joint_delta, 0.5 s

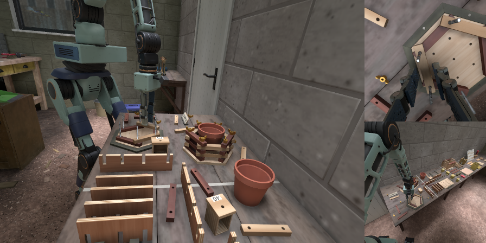R joints 9 50 -3 110 7 19 -26, 471 -83 58, 1 0 -100, 16 -99 0, 30. Torso joints 365. Base. Camera 914 -596 334, -45 81 -38, 85 51 8

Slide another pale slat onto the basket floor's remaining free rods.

R445396465516521593591494 B500500500
